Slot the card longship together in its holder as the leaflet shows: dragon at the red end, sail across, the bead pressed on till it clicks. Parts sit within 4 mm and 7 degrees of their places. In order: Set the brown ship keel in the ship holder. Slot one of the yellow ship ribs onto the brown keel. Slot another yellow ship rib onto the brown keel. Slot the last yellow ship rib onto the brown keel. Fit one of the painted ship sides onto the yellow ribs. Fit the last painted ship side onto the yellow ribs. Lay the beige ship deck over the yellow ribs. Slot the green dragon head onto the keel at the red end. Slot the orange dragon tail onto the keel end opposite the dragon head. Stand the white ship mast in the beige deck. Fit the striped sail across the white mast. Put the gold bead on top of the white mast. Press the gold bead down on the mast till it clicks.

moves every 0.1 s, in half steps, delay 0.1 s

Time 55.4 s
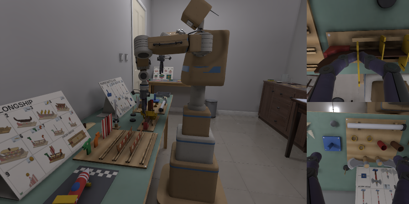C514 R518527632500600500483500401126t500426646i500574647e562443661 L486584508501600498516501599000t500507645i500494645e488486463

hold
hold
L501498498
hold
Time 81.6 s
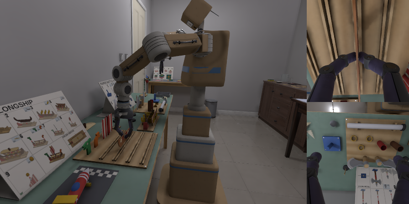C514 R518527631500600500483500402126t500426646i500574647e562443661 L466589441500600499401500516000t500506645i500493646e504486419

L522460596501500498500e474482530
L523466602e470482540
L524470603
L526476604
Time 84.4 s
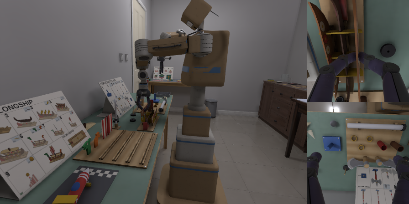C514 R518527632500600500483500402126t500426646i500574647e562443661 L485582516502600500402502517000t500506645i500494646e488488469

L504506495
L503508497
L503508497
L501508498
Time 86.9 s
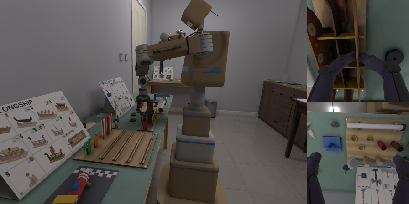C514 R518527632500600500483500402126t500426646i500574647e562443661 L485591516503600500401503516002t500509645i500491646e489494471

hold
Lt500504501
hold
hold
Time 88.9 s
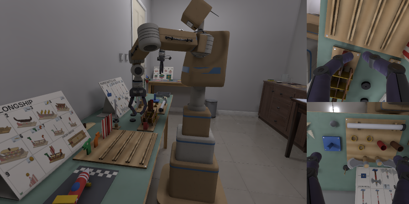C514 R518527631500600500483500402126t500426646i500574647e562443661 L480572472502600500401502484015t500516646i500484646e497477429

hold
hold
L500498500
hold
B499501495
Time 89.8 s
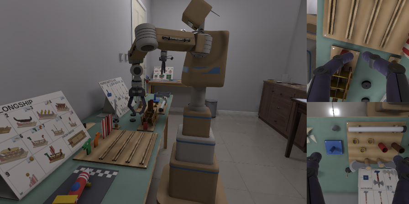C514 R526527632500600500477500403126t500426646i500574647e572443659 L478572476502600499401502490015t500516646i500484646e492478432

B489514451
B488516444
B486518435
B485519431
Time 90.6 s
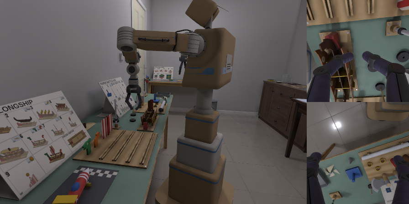C514 R574527626500600500442500419126t500426646i500574647e626443633 L470572500501600499404502528015t500516646i500484646e467478454

B482524414
B482524415
B483524418
B484523421
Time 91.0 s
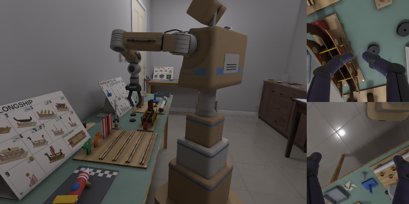C514 R603527613499600500423499436126t500426646i500574647e655443607 L471572516501600498414502551015t500516646i500484646e456478472

L500498497 B485521425
B485520428
B485519434
B487517442
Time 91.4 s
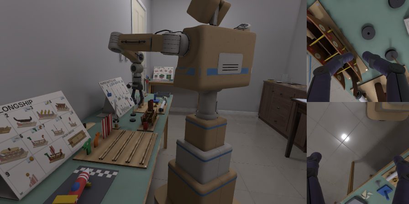C514 R623527597499600500412500453126t500426646i500574647e673443580 L474572529501600498426502568015t500516646i500484646e451478489

B489515448
B491512456
B493509466
B494507475
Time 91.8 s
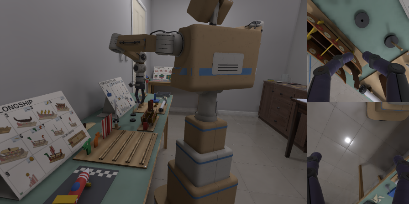C514 R634527584500600500406500465126t500426646i500574647e682443561 L478572537500600498436502577015t500516646i500484646e449478500

B496504485
hold
hold
hold
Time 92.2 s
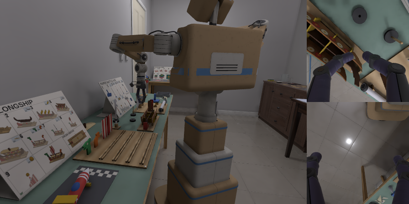C514 R636527581500600500405500467126t500426646i500574647e683443557 L479572538500600498438502579015t500516646i500484646e449478503

hold
hold
L486494488500498500500t500507500i500493500
L470492479500496500500t500509500i500491500
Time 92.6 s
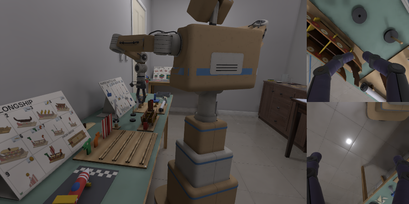C514 R636527581500600500405500467126t500426646i500574647e683443557 L478572537500600498438502578017t500517646i500484646e448477501

L444488464500494500500
L421484453500492500500
L410482446500490500500
L405482442502488501500
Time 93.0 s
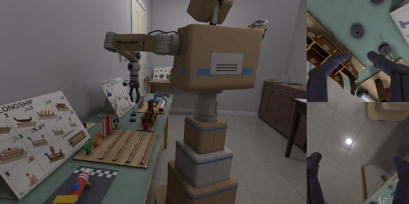C514 R636527581500600500405500467126t500426646i500574647e683443557 L463569529501600498433502575033t500525646i500476646e442476487

L405484442502488501500
L404486443502488501500
L404490443499488502500
L404492443499488502500
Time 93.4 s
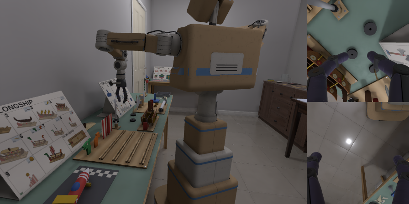C514 R636527581500600500405500467126t500426646i500574647e683443557 L442567518501600499427501568033t500525646i500476646e438477470

L405494442500488503500
L402498442502488501500e501502459
L407504443502488501500e501500474
L405508444500488503500
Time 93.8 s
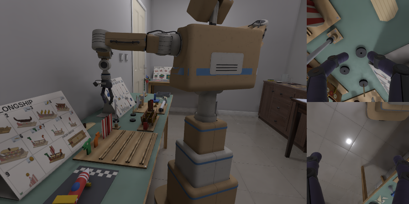C514 R636527581500600500405500467126t500426646i500574647e683443557 L421567506501600500421501562033t500525646i500476646e437478460

L410518446500490503500
L410530446499490502500
L414544449500490503500
L423558457500490503500
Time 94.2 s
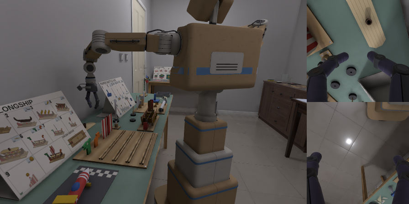C514 R636527581500600500405500467126t500426646i500574647e683443557 L402574496501600500417501555033t500525646i500476646e437481463

L445568468
L467570480499496504500
L487554491
L497534497
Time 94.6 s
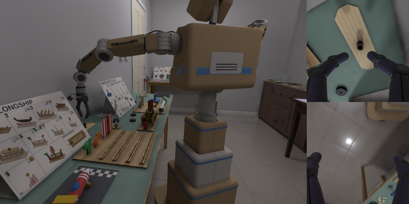C514 R636527581500600500405500467126t500426646i500574647e683443557 L393588491500600500415500552033t500525646i500476646e439490473

L500516500
L503504500
hold
hold
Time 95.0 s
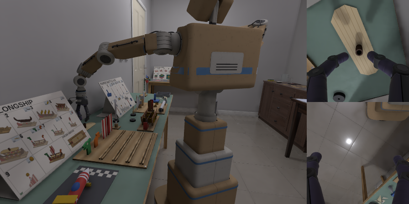C514 R636527581500600500405500467126t500426646i500574647e683443557 L393590491500600500415500552033t500525646i500476646e439492474

hold
hold
L506494500
L509494502
hold
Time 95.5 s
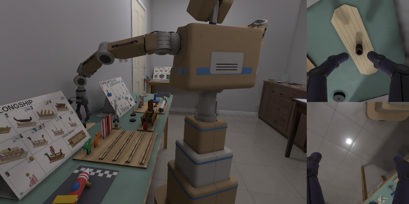C514 R636527581500600500405500467126t500426646i500574647e683443557 L393590491500600500415500552033t500525646i500476646e439491473

hold
hold
L502506501
L500518503
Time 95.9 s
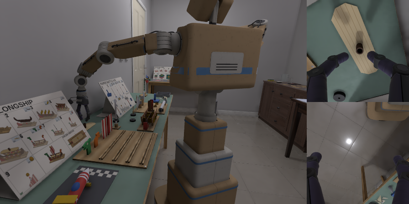C514 R636527581500600500405500467126t500426646i500574647e683443557 L393591492500600500415500552033t500525646i500476646e439492474

L500530503
L500538503500500500500
L502532501
L503520500
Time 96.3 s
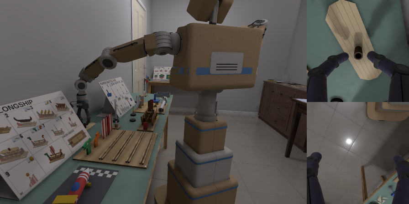C514 R636527581500600500405500467126t500426646i500574647e683443557 L393598492500600500415501552033t500525646i500476646e442500479

L503506500
hold
hold
Lt500495500i500504500
hold
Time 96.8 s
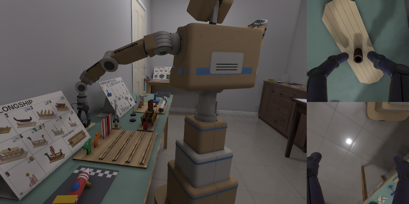C514 R636527581500600500405500467126t500426646i500574647e683443557 L393600492500600500415500552032t500524646i500476646e443502480

Lt500495500i500504500
Lt500495500i500504500
Lt500495500i500504500
Lt500495500i500504500
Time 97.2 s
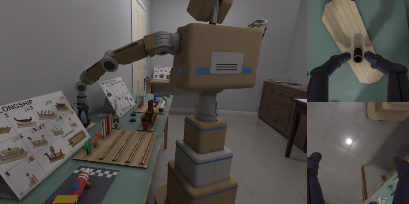C514 R636527581500600500405500467126t500426646i500574647e683443557 L393600492500600500415500552020t500517646i500481646e443502480

Lt500495500i500504500
Lt500495500i500504500
Lt500495500i500504500
Lt500498499i500503499
Lt500495498i500508497
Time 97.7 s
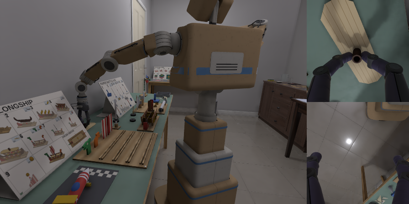C514 R636527581500600500405500467126t500426646i500574647e683443557 L393600492500600500415500552013t500513646i500484647e443502480

Lt500495497
Lt500494498i500509497
hold
Lt500494498
hold
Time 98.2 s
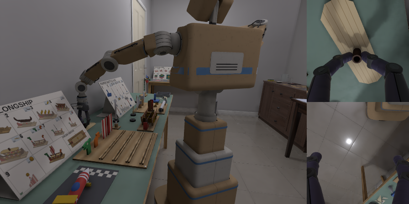C514 R636527581500600500405500467126t500426646i500574647e683443557 L393600492500600500415500552012t500512646i500484646e443502480

hold
L504482498t500493497i500511496
L504462498
L503430497
L504404498t500493497
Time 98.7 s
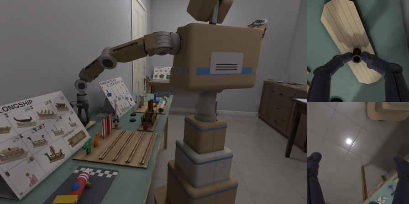C514 R636527581500600500405500467126t500426646i500574647e683443557 L393593493500600500415500552011t500512646i500485646e440495476

L510388504
L518384510
L536392523
L552404537500500497500
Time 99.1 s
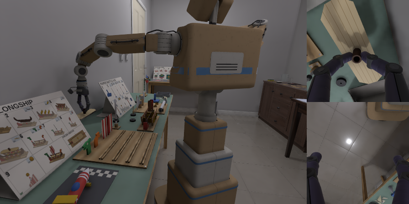C514 R636527581500600500405500467126t500426646i500574647e683443557 L396571495499600500415499552011t500512646i500484646e437480466

L567416550
L576428556
L583440556
L592450556
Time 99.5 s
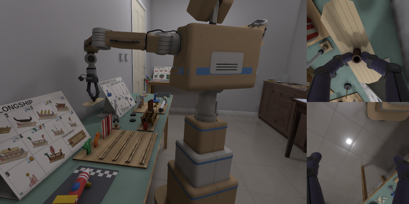C514 R636527581500600500405500467126t500426646i500574647e683443557 L410556506499600501415499553011t500512646i500484646e438475462

L600458552
L603466549
L610472545
L611480540e507472535
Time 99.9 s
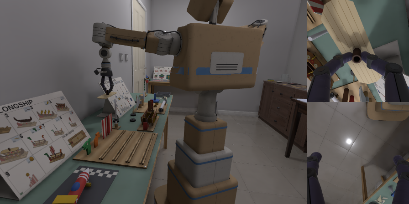C514 R636527581500600500405500467126t500426646i500574647e683443557 L431548516499600500415499553011t500512646i500484646e438469465

L613490534
L617500530
L615510523
L616522519
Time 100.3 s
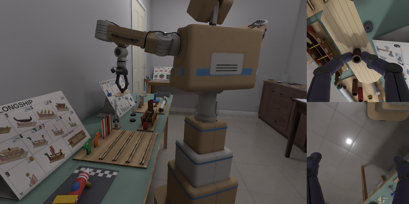C514 R636527581500600500405500467126t500426646i500574647e683443557 L454548522499600500415499553011t500512646i500484646e440465474

L611536512
L607550508e517504575
L594568502
L578582499
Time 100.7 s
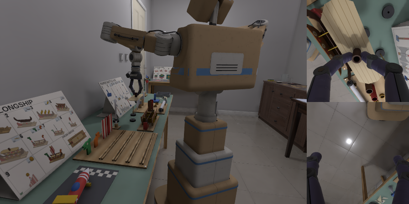C514 R636527582500600500405500467126t500426646i500574647e683443557 L475558524499600500415499553011t500512646i500484646e443466488

L558588494
L535582496
L517562496
L507538495
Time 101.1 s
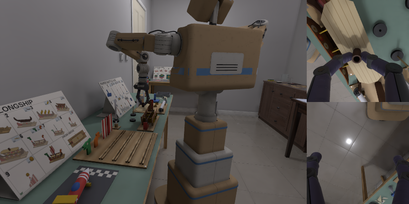C514 R636527582500600500405500467126t500426646i500574647e683443557 L483575524500600500415500552011t500512646i500484646e446477498

L503518497
hold
hold
hold
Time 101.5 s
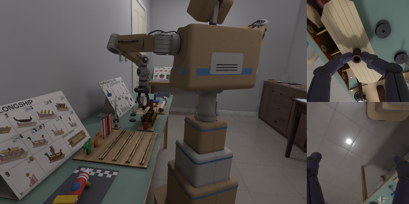C514 R636527581500600500405500467126t500426646i500574647e683443557 L484578524501600500415500552011t500512646i500484646e447478498

hold
L500498497
L498498496
hold
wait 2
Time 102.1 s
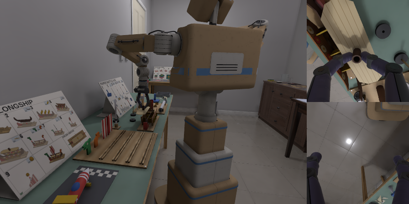C514 R636527581500600500405500467126t500426646i500574647e683443557 L483578524501600500415500552011t500512646i500484646e446478498

L512498495
L528498492
L542500489e519502533
L549500487e521500540
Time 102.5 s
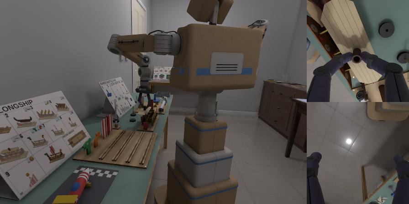C514 R636527581500600500405500467126t500426646i500574647e683443557 L488578522500600500415500552011t500512646i500484646e448479501

L539504489498502499500
L526506491
L512506495
L504504498
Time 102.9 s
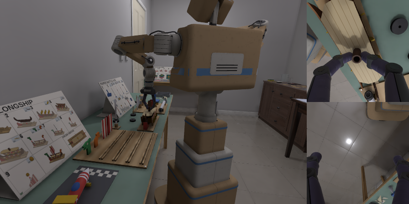C514 R636527582500600500405500467126t500426646i500574647e683443557 L494579521501600499415501553011t500512646i500484646e452480506

L500502500
hold
L500498497
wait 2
L500502497
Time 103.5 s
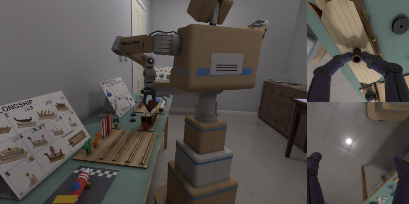C514 R636527581500600500405500467126t500426646i500574647e683443557 L494580521501600499415501553011t500512646i500484646e452480506

L500506497502498501500
L500508497
L501508498
L501508498
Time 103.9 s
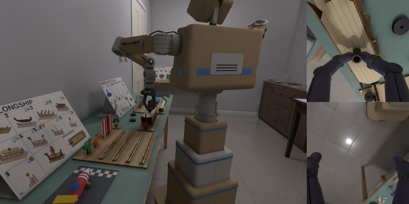C514 R636527581500600500405500467126t500426646i500574647e683443557 L494582521500600500415501552011t500512646i500484646e452482506

L500508497
L500508497
L500508497
L500508497
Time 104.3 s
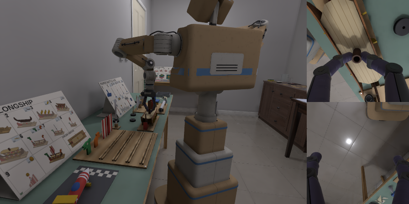C514 R636527581500600500405500467126t500426646i500574647e683443557 L494584521500600500415501552011t500512646i500484646e452484507

L500506497
hold
L501500498
hold
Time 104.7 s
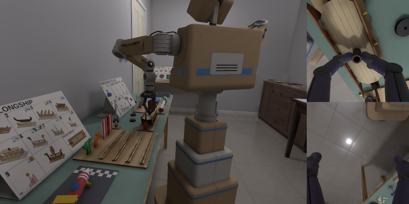C514 R636527581500600500405500467126t500426646i500574647e683443557 L494585521500600500415501552011t500512646i500485646e452485507

hold
Lt500495498i500509497
Lt500498499i500503499
Lt500501500i500499500
Lt500503500i500497500
Lt500505500i500495500
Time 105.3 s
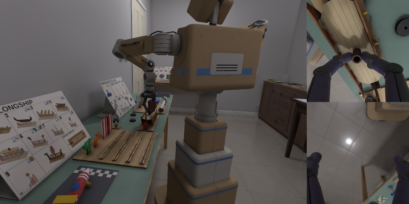C514 R636527581500600500405500467126t500426646i500574647e683443557 L494585521500600500415501552014t500513646i500483647e452485507

Lt500508500i500494500
Lt500506500i500497500
hold
Li500501500
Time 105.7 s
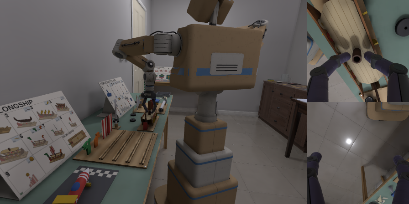C514 R636527581500600500405500467126t500426646i500574647e683443557 L494585521500600500415500552026t500521646i500478647e452485507

hold
hold
L498486499
L497474497
L490460496500502500500
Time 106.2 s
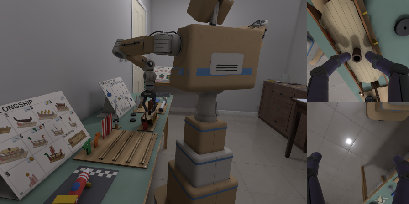C514 R636527582500600500405500467126t500426646i500574647e683443557 L494583521501600500415500552025t500521646i500479646e452483506

L480454493
L455458490500504500500
L432468484500504500500
L428480482500504500500
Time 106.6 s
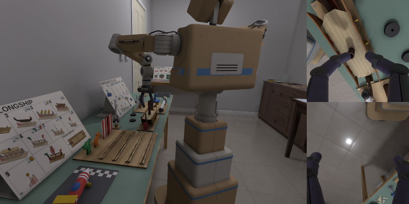C514 R636527582500600500405500467126t500426646i500574647e683443557 L485575519501600500416501554025t500521646i500479646e445477496

L439488484500504500500e478488443
L455494490
L473496495
hold
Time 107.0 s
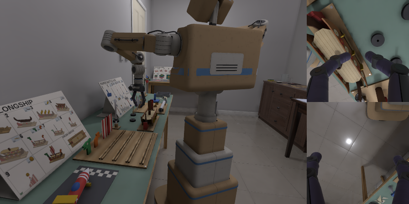C514 R636527581500600500405500467126t500426646i500574647e683443557 L475574517501600500417501556025t500521646i500479646e441476486

hold
hold
B500500503
L500498497 B500500513
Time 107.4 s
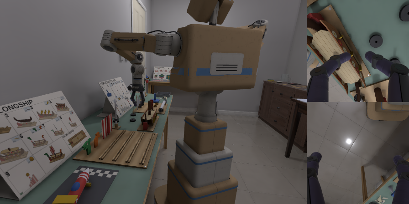C514 R636527582500600500406500467126t500426646i500574647e683443557 L475574517501600500417501556025t500521646i500479646e441475486

B500500527
B500499540
B500499553
B501499564
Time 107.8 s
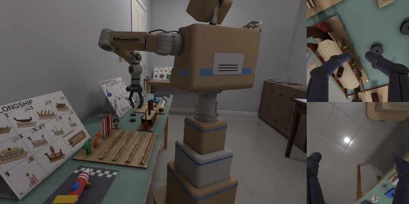C514 R625527587500600500410500457126t500426646i500574647e674443568 L472574506501600500411501546025t500521646i500479646e442476471

B501499571
B500499574
B500499577
B501499575
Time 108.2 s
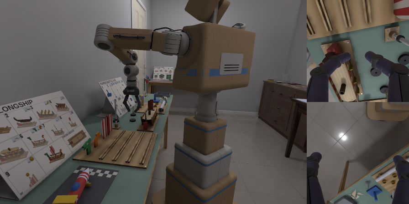C514 R601527595500600500421500439126t500426646i500574647e653443587 L469574482501600500403501526025t500521646i500479646e447476442

B501499570
B500499564
B500500552
B500500541
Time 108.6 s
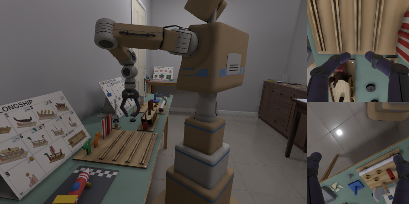C514 R580527598500600500434500425126t500426646i500574647e632443599 L471574462501600500400501508025t500521646i500479646e457476419

B500500527
B500499513
hold
hold
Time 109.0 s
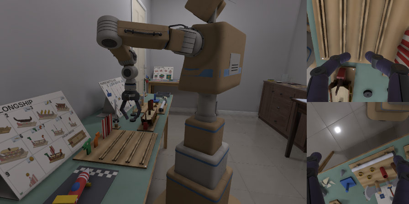C514 R574527598500600500438500422126t500426646i500574647e627443602 L472574457501600500400501503025t500521646i500479646e460476413

hold
hold
L491498487
L475498473500502500500t500496499i500505499e509508468
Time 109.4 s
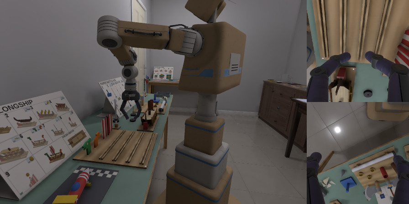C514 R574527598500600500438500422126t500426646i500574647e627443602 L471574457501600500400501503025t500521646i500479646e460476412

L454500455500504500500t500499500i500501500e517518443
L436502437500506500500t500496499i500505499e524512436
L427504426500508500500t500501500i500499500e527510439
L422504422499508502500e523506446
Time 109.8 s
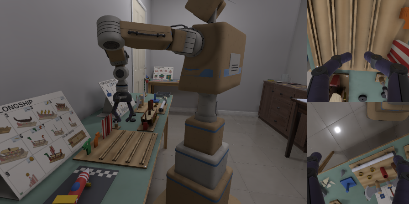C514 R574527598500600500438500422126t500426646i500574647e627443602 L458574445501600501400501507019t500518645i500483646e465478399

L422506422499506502500i500498501e520506462
L421504423500506503500e518508473
L424508423500508503500e511512481
L425514425499508502500
